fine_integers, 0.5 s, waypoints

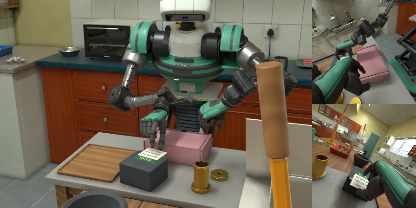R 616 42 100, 52 15 -84, 85 -19 49, 27, tips 15 17 125, 15 76 126, 6 43 74, -10 40 66, -21 39 59. L 496 202 135, -28 -3 -96, -13 99 1, 17, tips 15 -24 124, 15 -69 125, 6 -43 74, -10 -40 66, -21 -39 60. Base. Camera 1754 433 655, -90 -31 -32, -32 95 -1
61564,4228,9979,21238,18305,7487,2744,1513,1739,12473,1520,7644,12558,639,4322,7443,-975,4035,6572,-2112,3928,5942,49644,20162,13506,1933,-28502,196,1726,1505,-2395,12424,1533,-6894,12524,645,-4348,7385,-985,-4001,6638,-2137,-3915,5977,0,0,0

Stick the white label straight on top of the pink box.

61595,3972,8276,21306,18202,7463,1303,1524,2715,12478,1528,6547,12563,640,4315,7444,-976,4035,6573,-2086,3931,5952,49643,20170,13496,1934,-28503,195,1701,1523,-2427,12389,1523,-6910,12522,635,-4384,7457,-1068,-4011,6587,-2091,-3919,5905,13,-12,0
